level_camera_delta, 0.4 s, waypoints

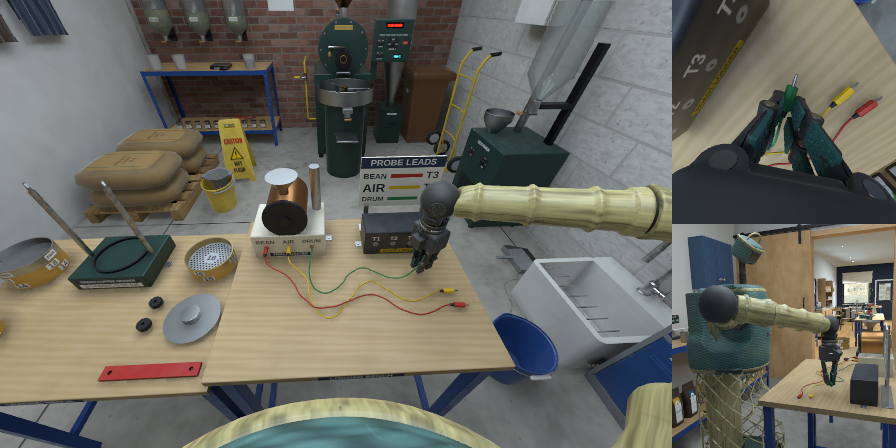R 251 574 482, 5 100 2, 46 0 -89, 12. Base. Camera 634, 0 66 75, 100 0 0

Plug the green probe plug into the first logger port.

R454493495500450500488
